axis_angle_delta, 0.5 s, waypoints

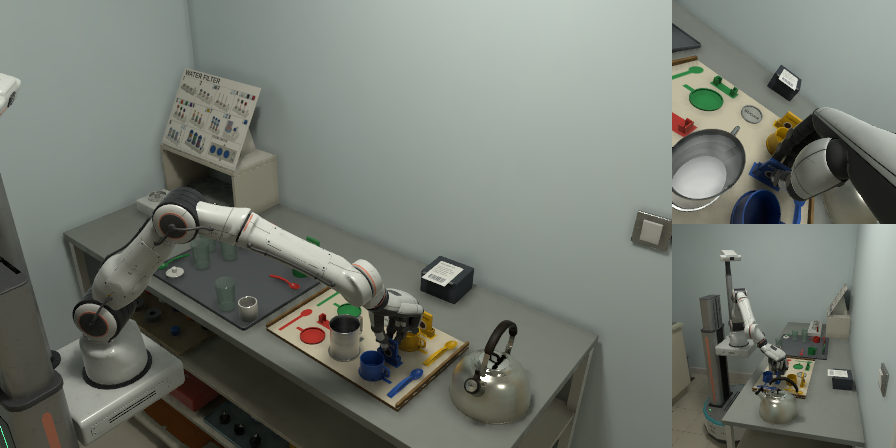R 535 -506 76, 4 0 -100, 100 -5 4, 8, tips 22 50 177, 35 80 178, 9 81 178, -15 61 79, -32 60 72. Base. Camera -514 -1250 1113, 66 58 -48, 66 -75 -1

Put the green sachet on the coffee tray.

position: 0.0 0.0 0.2; gripper: 2.3; thumb: 0.0 -0.5 0.0; index: -0.1 0.9 0.0; middle: 0.0 0.7 0.0; ring: 0.0 -0.4 1.1; little: 0.2 -0.5 0.9
base: 0.0 0.0 0.0
